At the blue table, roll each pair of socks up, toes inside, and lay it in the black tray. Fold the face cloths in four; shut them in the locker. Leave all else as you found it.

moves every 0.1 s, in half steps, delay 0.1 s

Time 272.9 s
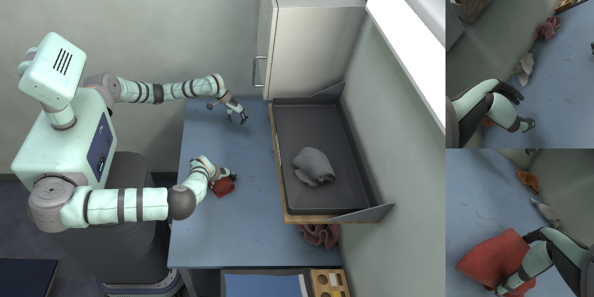C550 R492762421496600498587504548080t513489603i517588605m504589606e465675349 L508733483500600500403500522040t512487605i518435606m503435605e419714507

R496500498502500496500
hold
R498498498t499501500
hold
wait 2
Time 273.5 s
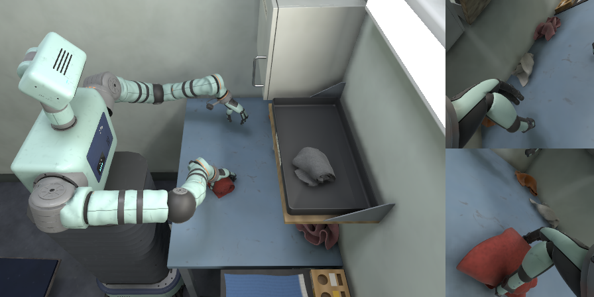C550 R492763421499600499588502548080t512489603i517588605m504589606e465677348 L508734483500600500403500522040t512487605i518435606m503435605e419714507

R498498498
hold
R498498498t501501500
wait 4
Rt500501500
Rt500502500
Rt501503500
R498498498t501503500
Rt500512503i500495501m500495500
Rt499515502i500489501m500490500
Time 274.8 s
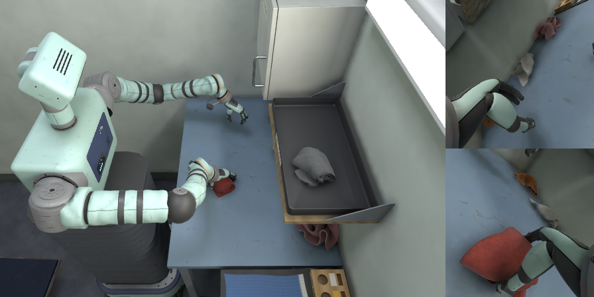C550 R492763421499600499588502548080t514493603i517588605m504589606e465677348 L508733483500600500403500522040t512487605i518435606m503435605e419714507

Rt499517501i500489500m500489499
Rt499511500m500489500
Rt500508500i500493499m500488500
R498496498500500498500t500508500i500489500m500488500
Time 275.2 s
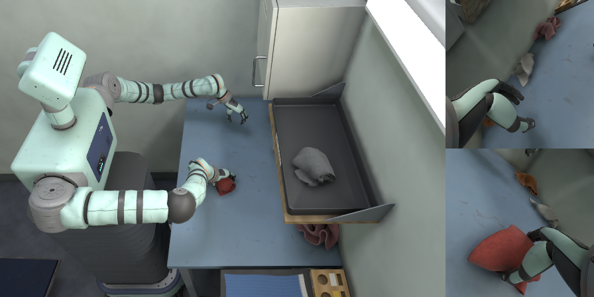C550 R492763421499600499588502548056t513508605i517576605m504578605e465677348 L508733483500600500403500522040t512487605i518435606m503435605e419714507

Rt500508500i500487500m500488500
Rt500508500i500488500m500488500
Rt500509500i500488500m500488500
Rt500510500i500488500m500487500
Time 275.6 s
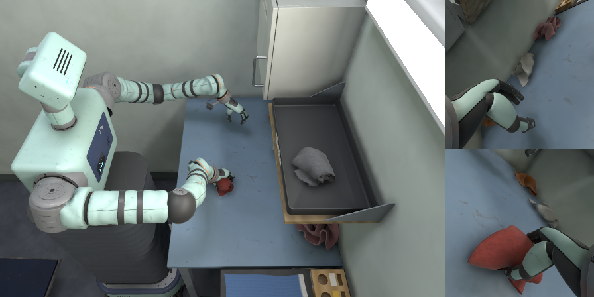C550 R492763421499600499588501548036t512515605i517564605m504564606e465677348 L508733483500600500403500522040t512487605i518435606m503435605e419714507

Rt500511500m500494500
Rt500505499m500494499
R496498498502500498500t501506499i500495499
Rt502521493i500485495m500490497
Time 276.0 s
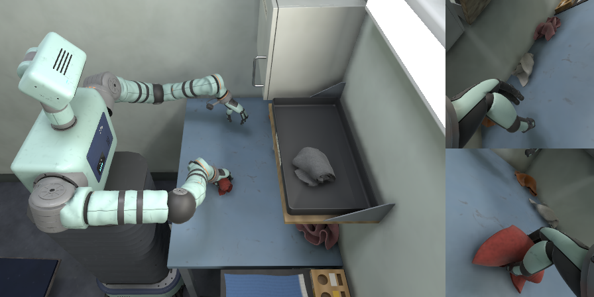C550 R492763421499600499588501548021t512521605i517555606m504555606e465677348 L508733483500600500403500522040t512487605i518435606m503435605e419714507

R498498498t504533486i499477491m500487495
Rt505536482i499475489m500486494
Rt504531485i500479491m501489495
Rt504528487i502481492
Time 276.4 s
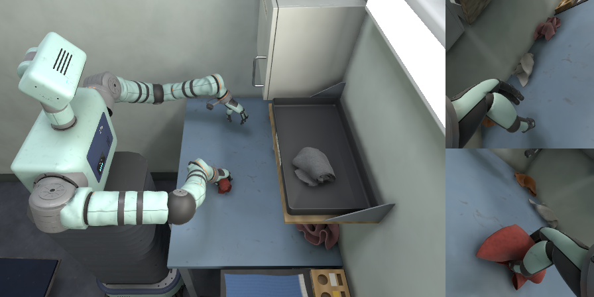C550 R492763421500600500588500548010t513527603i515550604m503550605e465677347 L508733483500600500403500522040t512487605i518435606m503435605e419714507

Rt503527488m501490496
Rt503525489i501483493m500491496
Rt502522492i500485495m500491497
Rt502518493i500487495m500492497
Rt501516495i500488496m500493498
Rt501514496i500490497m500494498
Rt501512497i500491497
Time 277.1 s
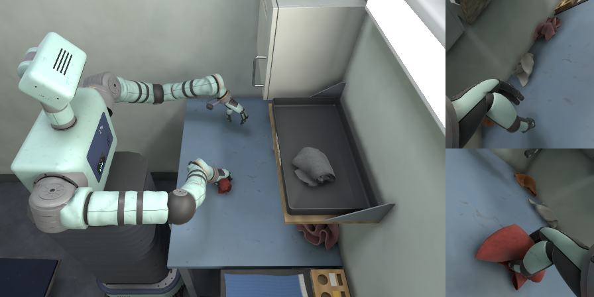C550 R492763421500600500588500548013t513525604i517551605m503551606e465677347 L508734483500600500403500522040t512487605i518435606m503435605e419714507

R498496498t501512497m500495498
Rt501511497i500492498
hold
Rt501513496i500491497
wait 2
Rt500514496i499491497m500494498
Rt501516496i499490497
Rt501517495i499489496
hold
Rt501514496i499490497
Rt500513497i499492498m501495498
R498492498t500512497
R498484498t500511497i500492497
R498478498t500510498i500493498
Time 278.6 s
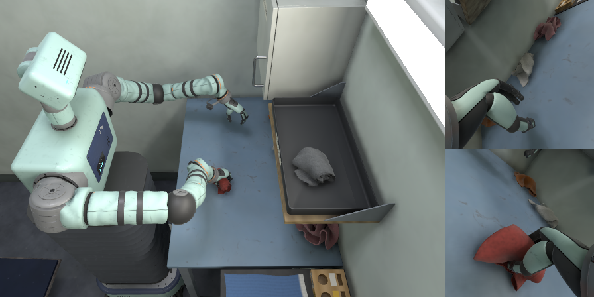C550 R492762420500600500588500548014t513524605i518551606m504551606e465677347 L508734483500600500403500522040t512487605i518435606m503435605e419714507

R498476498t500508498i500494498m500496499e504478502
R498474500t500508498i499495498
R496474500t500508498
R500470498t500506499i500496499m500497499
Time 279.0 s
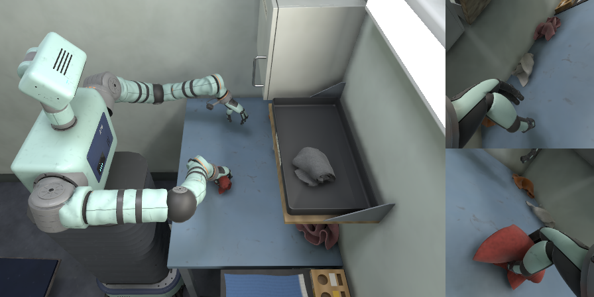C550 R492758421500600500588500548015t513523605i518551606m504551606e466673347 L508733483500600500403500522040t512487605i518435606m503435605e419714508

R506462497500502498500t500508498i500495498
R509456495t500511497i500493498m500496498
R511454495500504498500
R511454495502504498500t500512497i499492498m500495498
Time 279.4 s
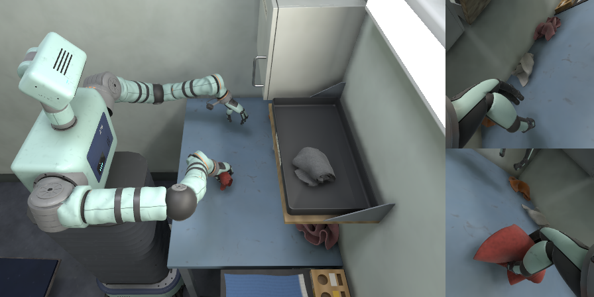C550 R494750420501600500588499547015t513523605i518551605m504551606e466667345 L508734483500600500403500522040t512487605i518435606m503435605e419714508

R511452495502504498500t501514496i499490497m500494497
R511454495t501516496i499489497e500464496
R511454495500502498500t501515496i500490497
R506462497500502498500
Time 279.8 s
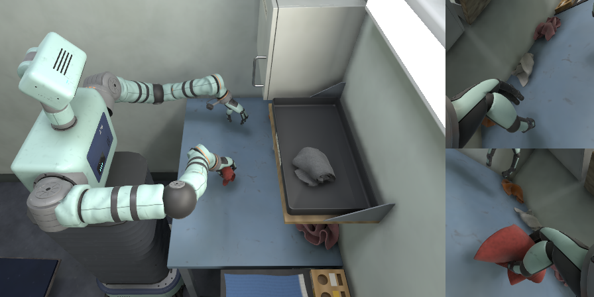C550 R497741419502600501589498545013t513524605i517551606m503550605e467660344 L508733483500600500403500522040t512487605i518435606m503435605e419714508

R502478498500502498500t501513496i500492497m500495498
Rt501511497
Rt501510498i499493498m500496499
hold
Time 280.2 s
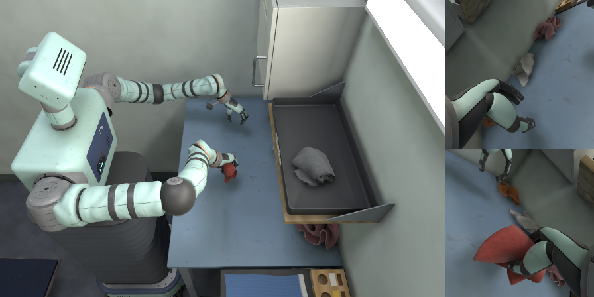C550 R498736419503600501590496544014t513524605i518551606m503551606e467657343 L508734483500600500403500522040t512487605i518435606m503435605e419714507

Rt501512497
Rt501511497
R500484496502500498500t500504499i500497499m500497499
R507450495503502494500
R513422493503504492500t500506499i500496499
R515410491505504490500t501509498i500494498m501496498e493444487
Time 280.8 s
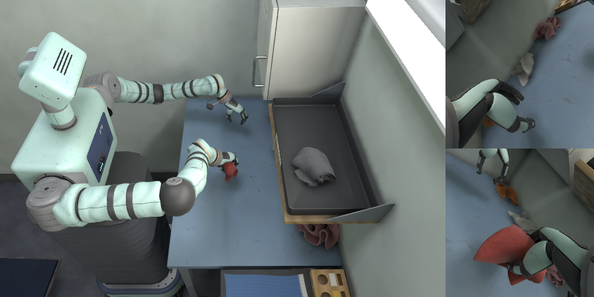C550 R499731419505600502590494543016t512522605i517552606m503551606e467654342 L508734483500600500403500522040t512487605i518435606m503435605e419714507

R515410491505504490500t501512498i500492498m501495498
R515410491505504490500
R517410492505504490500t501512497i500492498
R517412492503504490500t501509498i500494498m500496498
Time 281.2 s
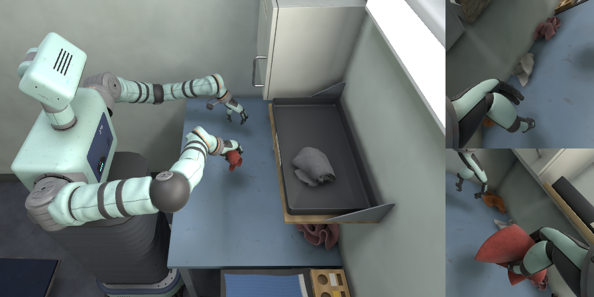C550 R503712418513599505591486540014t513524605i518551606m504551606e465642338 L508733483500600500403500522040t512487605i518435606m503435605e419714508

R515412491503504490500t500503499i500497499m500498499
R515412491505504490500e483454490
R515412491505504488500t500505499m500497499
R515410491505504488500t501510498i499494498m500496498
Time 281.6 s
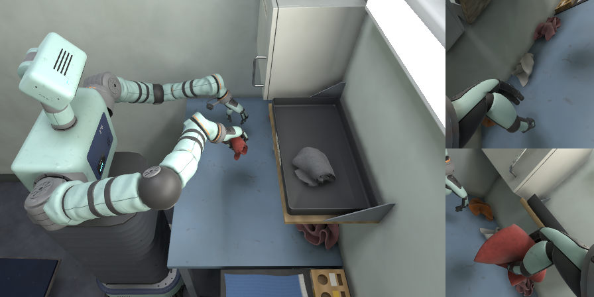C550 R507693416520598508590479537016t512522605i518552606m504551606e461632334 L508733483500600500403500522040t512487605i518435606m503435605e419714508

R517414492505502488500t501513497i499492497m500495498
R519424492506502484500t501513497
R519428492508502481500i500492498m500495498
R521430492508500479500t502513497i500492498
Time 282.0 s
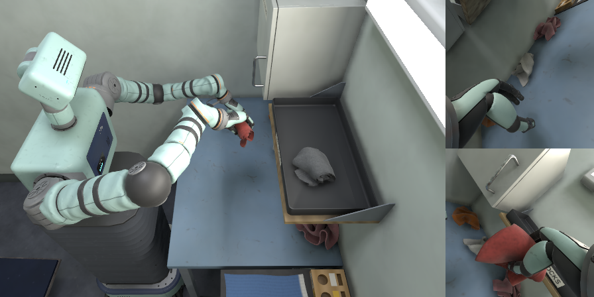C550 R512675415530595511589468534013t512524605i518550605m503551606e457624332 L508733483500600500403500522040t512487605i518435606m503435605e419714508

R521430494508500477500
R521432494508500477500t502511497e491488491
R529444493508500481500t501509498i499494498
R545470494505500488500t501507498i499495498m500496498
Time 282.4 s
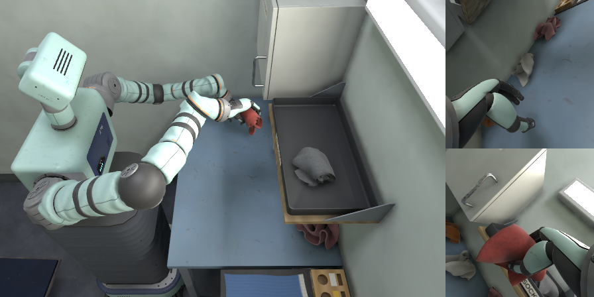C550 R517660414545588517582452531013t512525605i518551606m503551606e455621329 L508734483500600500403500522040t512487605i518435606m503435605e419714508

R560492498503500494500t501506499m500497499
R566500498502500496500i500495499
R564500498503500494500t501509498i500494498m500496499
R562500498e515524528
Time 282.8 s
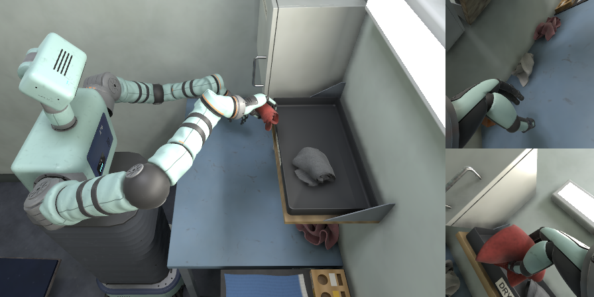C550 R530656414549585519579447530014t512524605i518551606m503551606e458625331 L508734483500600500403500522040t512487605i518435606m503435605e419714508

R562500498501500494500t501508498e513522533
R562500498503500494500t501507499i499496499m500497499
R564502498502500496500
R564498498502500496500
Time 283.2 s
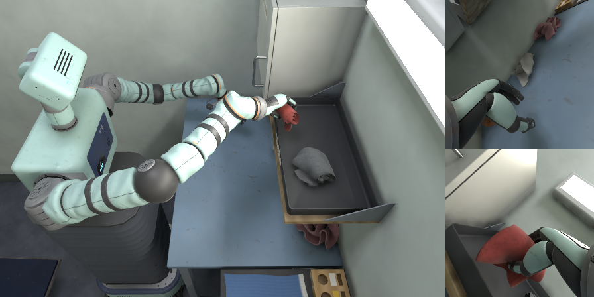C550 R545657414552583520578445530013t512524605i518551606m503550606e461630338 L508734483500600500403500522040t512487605i518435606m503435605e419714508

R557506497t501506499
R534518499500500500500t501505499i500496499
R514526499498500504500
R506530499498500504500
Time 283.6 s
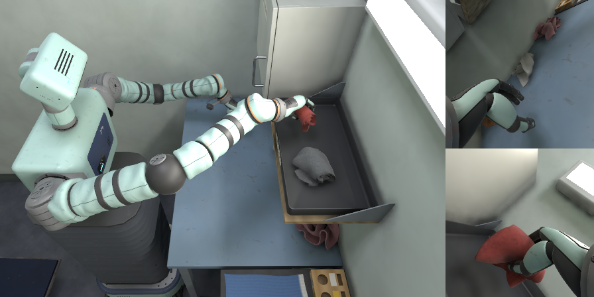C550 R557659414552583520578445530014t512524605i517552606m503551606e463637346 L508734483500600500403500522040t512487605i518435606m503435605e419714508

R506530497497500506500t500505499
R508530497497500506500m501498499
R510528499499502506500t500504499i500497499
R508524501500502504500
